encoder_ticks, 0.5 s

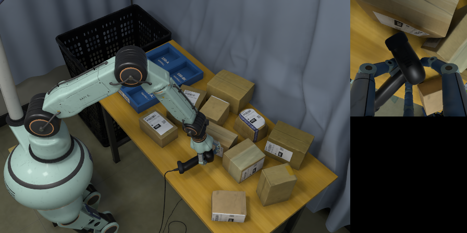R joints 33 48 97 30 18 23, 491 -303 110, 26 -5 -96, 11 -99 8, 51, tips 0 -32 146, 30 18 146, -28 17 146. Torso joints 306. Base. Camera -182 -999 1467, 39 53 -76, 80 -60 -1
2425,2592,3156,2386,2251,2312,51,0,-32,146,30,18,146,-28,17,146,306,0,0,2048

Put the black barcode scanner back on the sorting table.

2423,2692,3118,2532,2201,2165,36,0,-29,145,21,13,144,-22,16,144,306,0,0,2048
